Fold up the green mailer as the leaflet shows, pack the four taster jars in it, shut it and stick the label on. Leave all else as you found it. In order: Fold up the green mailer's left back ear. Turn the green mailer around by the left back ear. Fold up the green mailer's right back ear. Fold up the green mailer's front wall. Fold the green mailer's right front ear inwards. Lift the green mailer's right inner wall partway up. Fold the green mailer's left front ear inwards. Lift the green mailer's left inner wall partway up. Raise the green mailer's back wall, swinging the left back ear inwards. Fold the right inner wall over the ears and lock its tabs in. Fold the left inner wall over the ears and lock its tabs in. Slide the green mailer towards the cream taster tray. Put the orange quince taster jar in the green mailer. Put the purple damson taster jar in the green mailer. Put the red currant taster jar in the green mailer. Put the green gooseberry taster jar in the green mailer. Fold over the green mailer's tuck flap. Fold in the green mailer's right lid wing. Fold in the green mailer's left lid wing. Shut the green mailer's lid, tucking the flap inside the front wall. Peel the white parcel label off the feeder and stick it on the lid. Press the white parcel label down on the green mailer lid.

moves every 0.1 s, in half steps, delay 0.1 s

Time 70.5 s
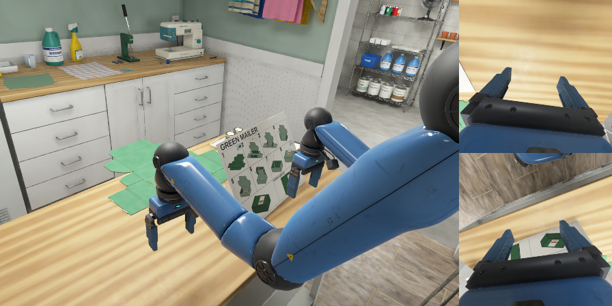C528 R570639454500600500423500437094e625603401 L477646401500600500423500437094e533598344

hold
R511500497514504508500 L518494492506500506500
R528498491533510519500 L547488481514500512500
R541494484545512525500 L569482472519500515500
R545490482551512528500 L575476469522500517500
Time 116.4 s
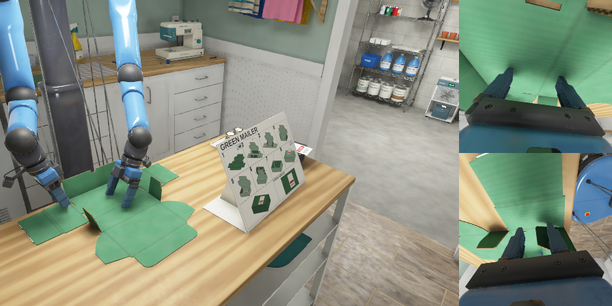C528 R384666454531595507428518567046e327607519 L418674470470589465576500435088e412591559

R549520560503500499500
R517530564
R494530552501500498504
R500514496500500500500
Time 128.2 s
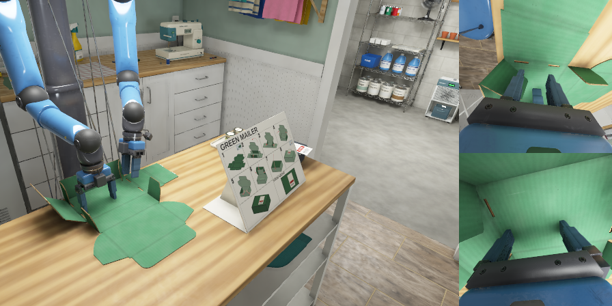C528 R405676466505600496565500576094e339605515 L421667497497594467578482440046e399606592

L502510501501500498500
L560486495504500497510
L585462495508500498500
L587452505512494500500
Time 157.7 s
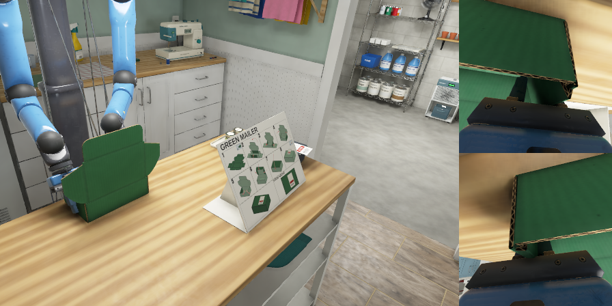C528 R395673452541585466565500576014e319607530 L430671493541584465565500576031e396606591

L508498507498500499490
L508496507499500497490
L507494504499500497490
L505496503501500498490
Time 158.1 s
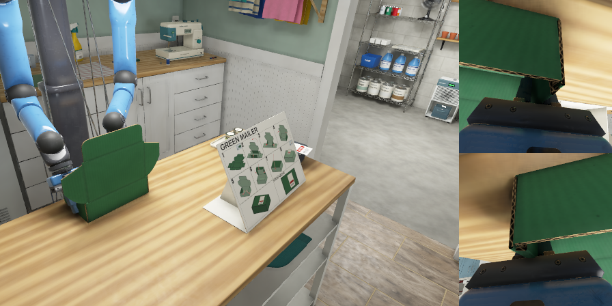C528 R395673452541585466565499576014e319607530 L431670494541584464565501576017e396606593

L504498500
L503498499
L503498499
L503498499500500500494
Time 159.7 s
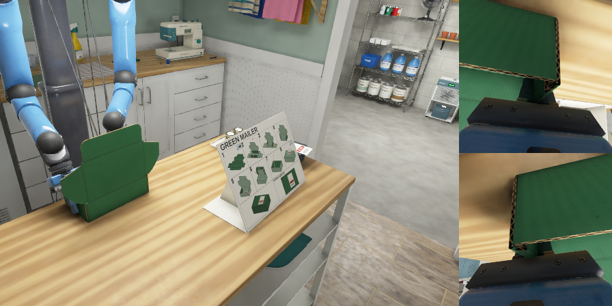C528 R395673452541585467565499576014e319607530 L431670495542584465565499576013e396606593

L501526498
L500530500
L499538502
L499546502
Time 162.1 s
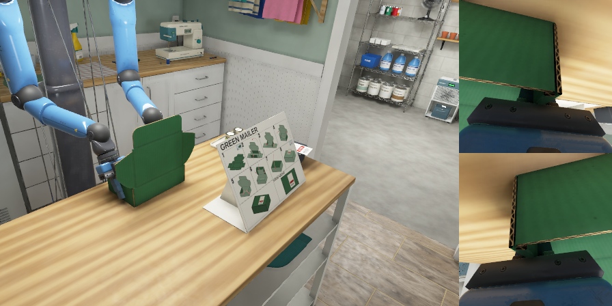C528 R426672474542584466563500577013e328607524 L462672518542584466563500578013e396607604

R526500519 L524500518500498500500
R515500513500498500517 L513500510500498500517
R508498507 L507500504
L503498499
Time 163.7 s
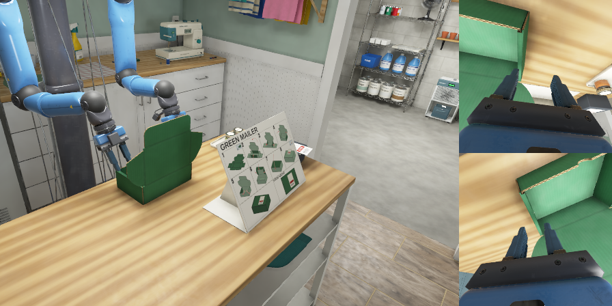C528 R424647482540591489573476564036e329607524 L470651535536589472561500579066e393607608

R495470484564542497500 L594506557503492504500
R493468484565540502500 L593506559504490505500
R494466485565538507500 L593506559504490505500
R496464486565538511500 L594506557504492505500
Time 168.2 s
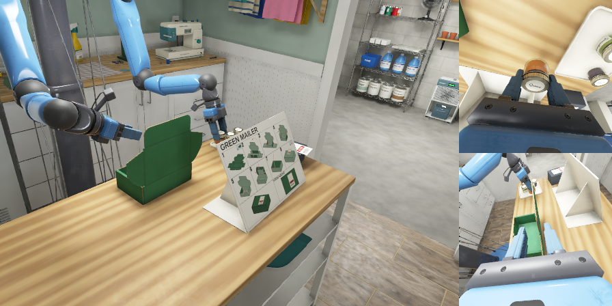C528 R439607467553549569578502438036e356590487 L501647551530594482552499585049e413605597

L400496425499510502500
L403496420500508500500
L408498414500508500500
L417498407
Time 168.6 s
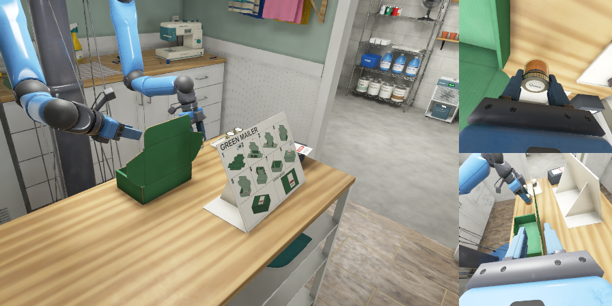C528 R439607467553549569578502438036e357590487 L479647535528594481558499582049e404606599

L425500401499504502500
L432500396
L435500395
L436500393497502501500
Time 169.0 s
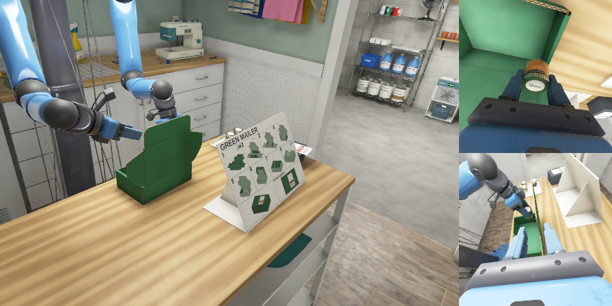C528 R439607467553549569578502438036e356590487 L462647514528594480560499580049e404605592

L437500391497504501500
L441498400500504500500
L464498438
L488498480
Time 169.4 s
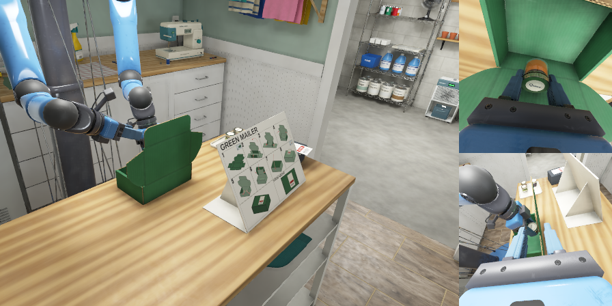C528 R439607467553549569578502438036e356590487 L449647490527594480562499579049e405601577

L500498500
hold
hold
hold
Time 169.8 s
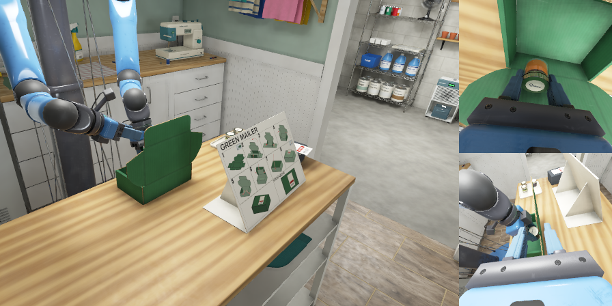C528 R439607467553549569578502438036e356590487 L447647488527594479562500579049e405601575

hold
L499498502
hold
hold
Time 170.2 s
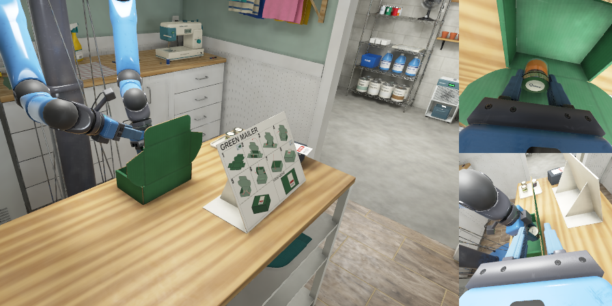C528 R439607467554549569578502438036e356590487 L447647488527594479562500579049e405601575

hold
L500534500
L500570500
L499584502
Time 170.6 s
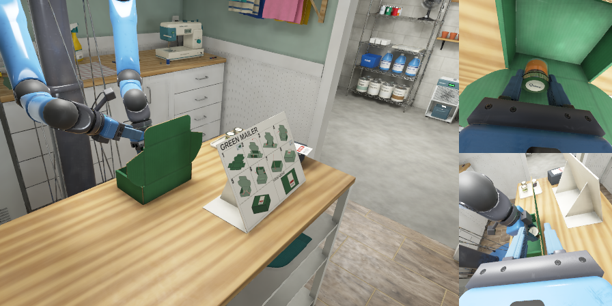C528 R439607467553549569578502438036e356590487 L447650488527594479562500579049e405601575

L499580502
L499558502499500502500
L499532502499500502515
L499514502
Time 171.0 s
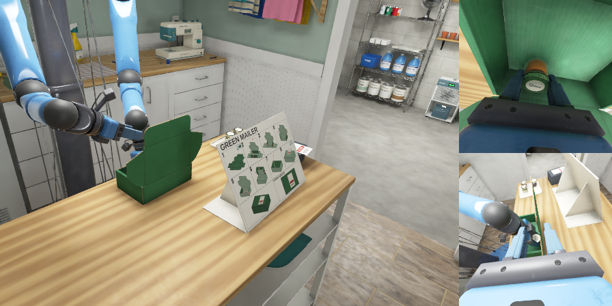C528 R439607467554549569578502438036e356590487 L447667488527594479562500579049e405601575

hold
hold
hold
hold
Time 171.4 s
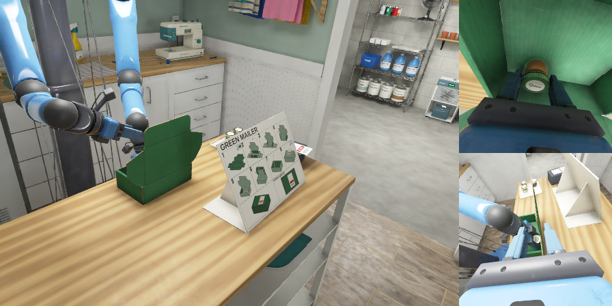C528 R439607467554549569578502438036e356590487 L447669488527594479562500579062e405601575

L499494502
L496468503
L494440506
L493426505
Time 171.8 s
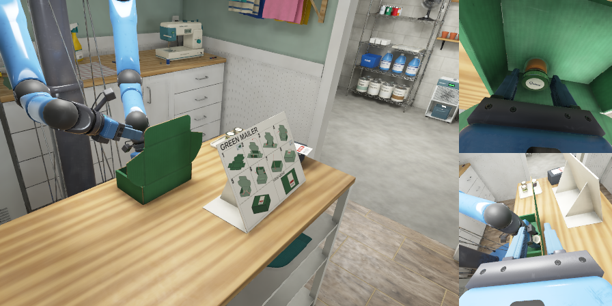C528 R439607467553549569578502438036e356590487 L447666488526594479562500579064e405601576

L498430512
L518458549500498500500
L543486586
L556496605500498500500
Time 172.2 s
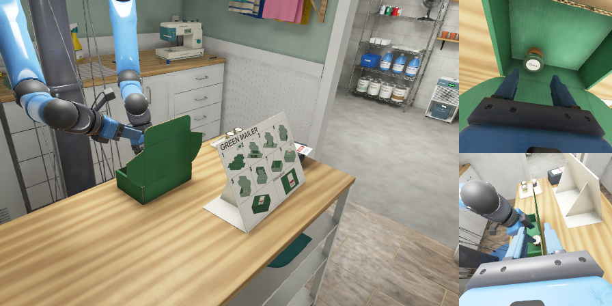C528 R439607467554549569578502438036e356590487 L447652493527594479561500579064e404603581

L557498607500496500500
L559498604
L564500598501496498500
L570500592501494498500
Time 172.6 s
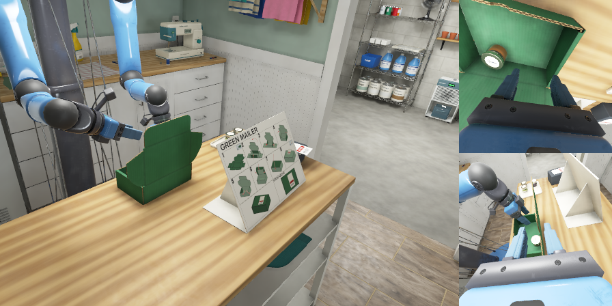C528 R439607467553549569578502438036e357590487 L460652517527594479560501580064e401606596

L577502587501494498500
L585504582501494498500
L586504580502494501500
L588504579502494501500
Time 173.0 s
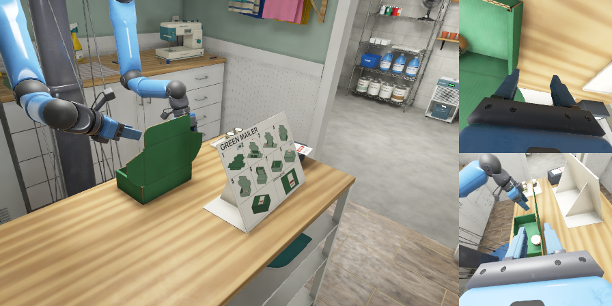C528 R439607467554549569578502438036e356590487 L477652536528594480557501582064e401607601

L589504578501494498500
L590504576501494498500
L590504576501494498500
L589502578501494498500
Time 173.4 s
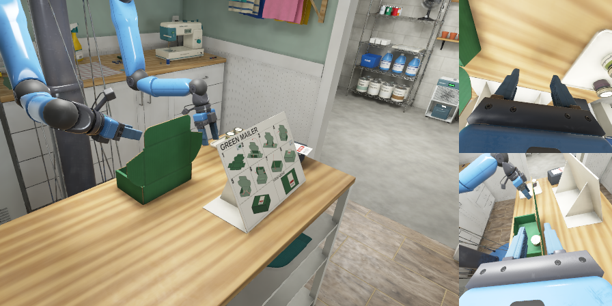C528 R439607467554549569578502438036e356590487 L496653554528594481553501585064e408606600

L589502578502494501500
L590504576502494501500
L588504577501494498500
L588502577501494498500
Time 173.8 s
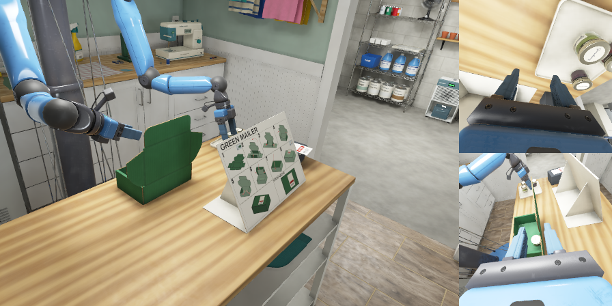C528 R439607467554549569578502438036e356590487 L516654571529594483550501587064e422603600

L588502577501494498500
L588502577501494498500
L582502571500494500500
L551500545
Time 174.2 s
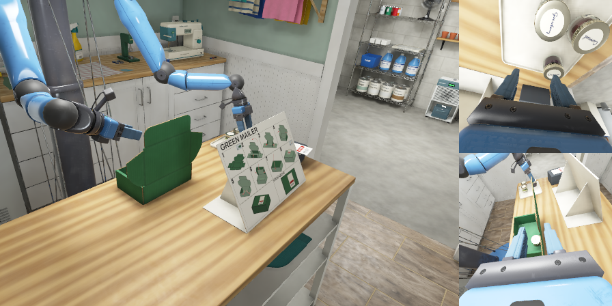C528 R439607467554549569578502438036e356590487 L536655588530594484546500589064e439596604

hold
L498498499
hold
hold
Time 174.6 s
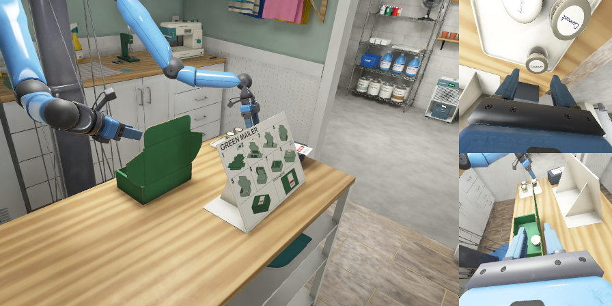C528 R439607467553549569578502438036e356590487 L543655594530594484544501590064e445592606

hold
L500502500
L501502498
hold
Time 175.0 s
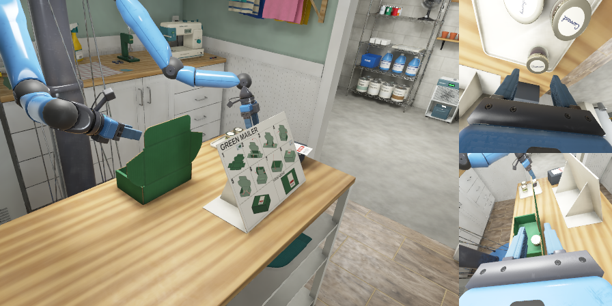C528 R439607467554549569578502438036e356590487 L542655594530594485544500590064e445592606

L498498499
hold
hold
L502540501500498500500
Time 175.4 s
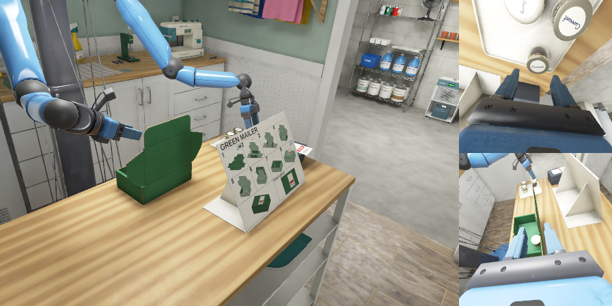C528 R439607467553549569578502438036e356590487 L542655594530594485544500590064e445592605

L502576501
L500566500501500498500
L500536500501500498474
hold
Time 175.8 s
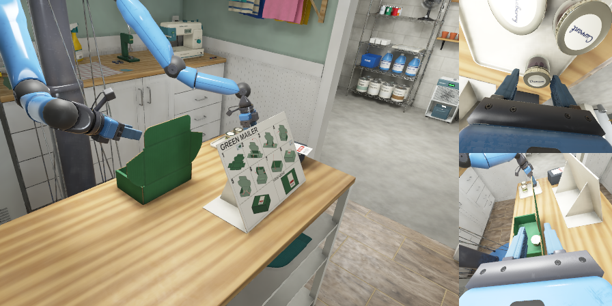C528 R439607467554549569578502438036e356590487 L542667594531594485544500590064e447590605

L497502501
hold
hold
L500500500
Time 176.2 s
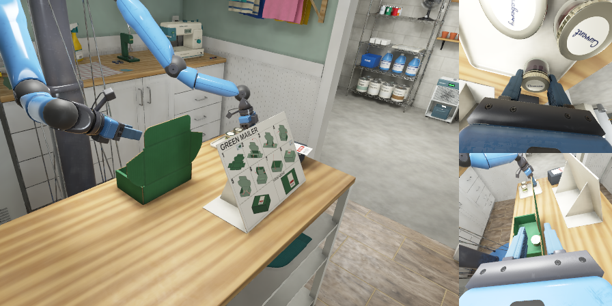C528 R439607467554549569578502438036e356590487 L542668594531594485544500590050e448590605

L500492500
L498446499
L493402492
L465404469500502500500
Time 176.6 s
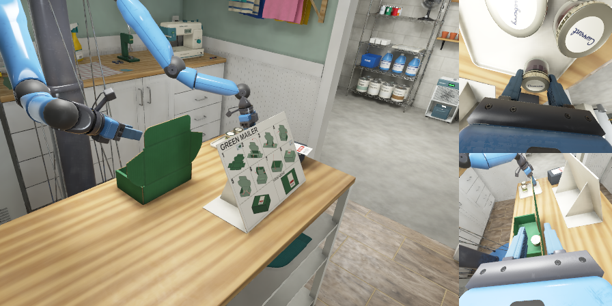C528 R439607467553549569578502438036e356590487 L542664594531594485544500590049e446591605

L433430444500506500500
L413462426500508500500
L406486418500506500500
L406496415499506502500
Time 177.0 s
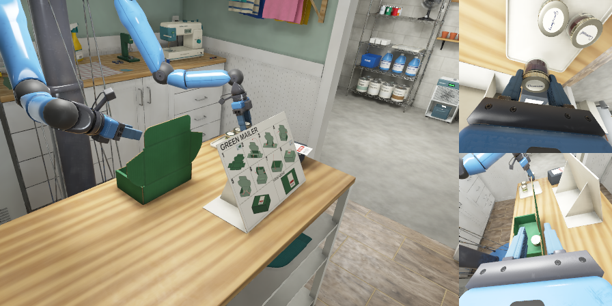C528 R439607467553549569578502438036e356590487 L530648583531594484547499588049e433598602

L406498415499508502500
L405498417500508500500
L404496418498508499500
L405496417497508501500
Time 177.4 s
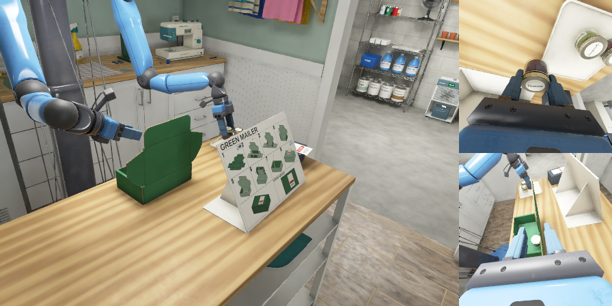C528 R439607467553549569578502438036e356590487 L509648564530594483551499586049e417604599

L405496417499506502500
L405496417500506500500
L407498416500508500500
L413498410499508502500
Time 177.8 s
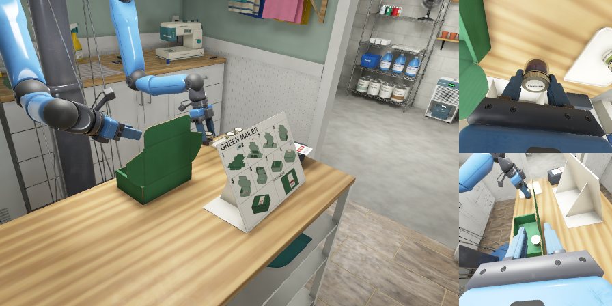C528 R439607467553549569578502438036e356590487 L488647546529594482555499583049e405606600

L418498406499508502500
L426498399
L436500393497504501500
L444500388497504501500
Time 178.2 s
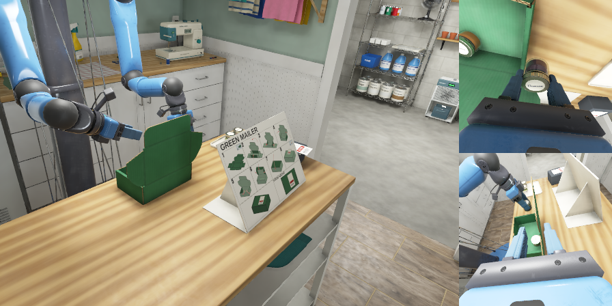C528 R439607467553549569578502438036e356590487 L470647525528594481559499581049e403606597

L450500394500504500500
L469500432
hold
L500498500
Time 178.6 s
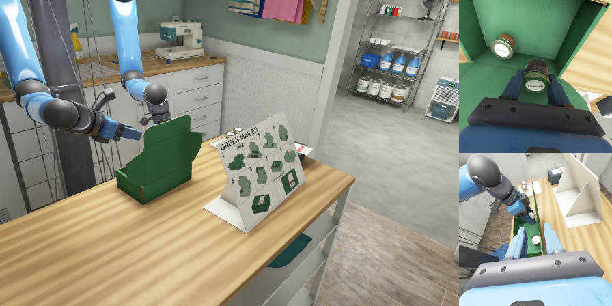C528 R439607467553549569578502438036e356590487 L460647504528594480561499579049e406604586

hold
hold
hold
L500498500
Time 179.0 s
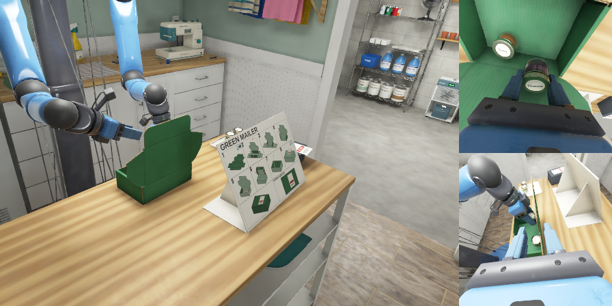C528 R439607467553549569578502438036e356590487 L460647504527594479561500579049e406604586

L502498501
hold
hold
L499534502
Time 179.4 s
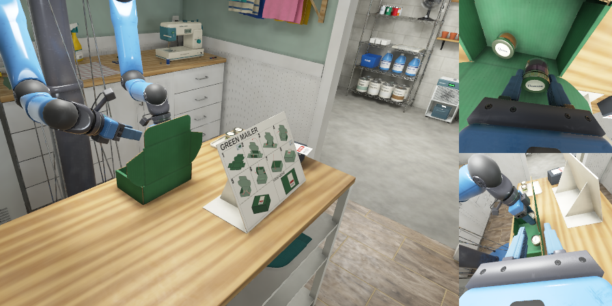C528 R439607467554549569578502438036e356590487 L460647504527594479561500579049e406604586

L499570502499502502500
L497584501
L497580501
L499558502
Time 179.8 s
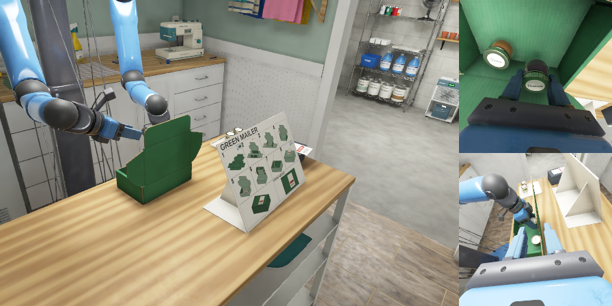C528 R439607467554549569578502438036e356590487 L460660504526594479562500579049e406604587

L499534502498500499515
L499514502
hold
hold
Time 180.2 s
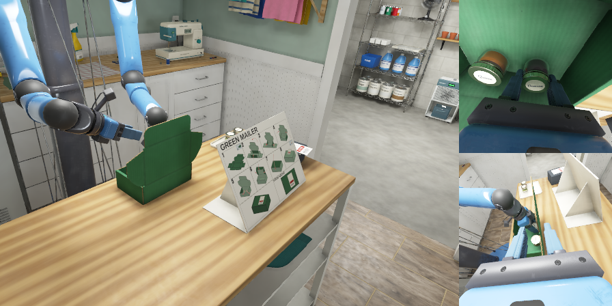C528 R439607467553549569578502438036e356590487 L460669504527594478562501579049e406604587

hold
hold
L499494502
L496468503
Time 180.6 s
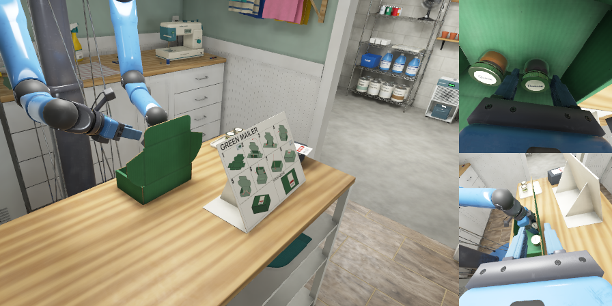C528 R439607467554549569578502438036e356590487 L460669505527594478562501579064e406604587

L493440505
L493428505
L498430512
L519456552502494501500
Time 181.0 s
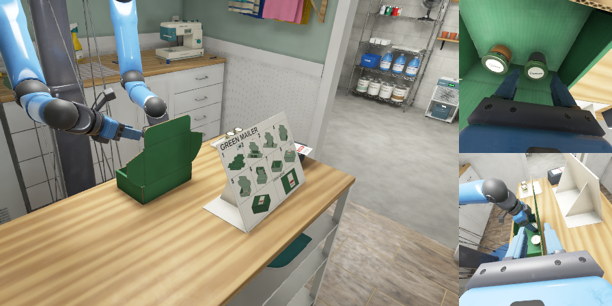C528 R439607467553549569578502438036e356590487 L459658505527594478562501578064e405605588

L544486593502486501500
L555498611500484500500
L557498615500484500500
L561498612500480500500
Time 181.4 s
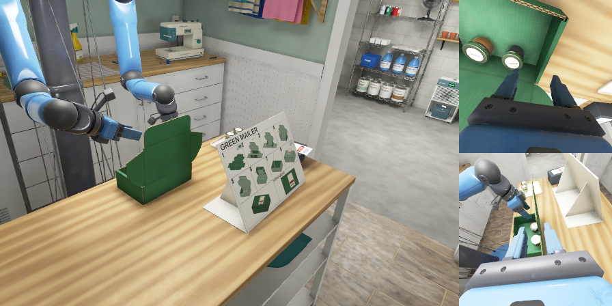C528 R439607467554549569578502438036e356590487 L467652522528594480556501583064e402606597

L563500609502476501500
L567504606502472501500
L572504605502468501500
L574506606503468502500
